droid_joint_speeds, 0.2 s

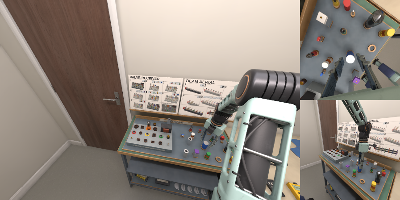R joints 18 36 -2 102 2 43 25, 501 -161 88, 0 0 -100, -71 -70 0, 50. Torso joints 378. Base. Camera 8 151 714, 82 15 -55, 18 -98 0

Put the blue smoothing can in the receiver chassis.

[0.00, 0.16, 0.00, 0.02, 0.01, -0.17, -0.01, 0.71, 0.000, 0.000, 0.000, 0.00]
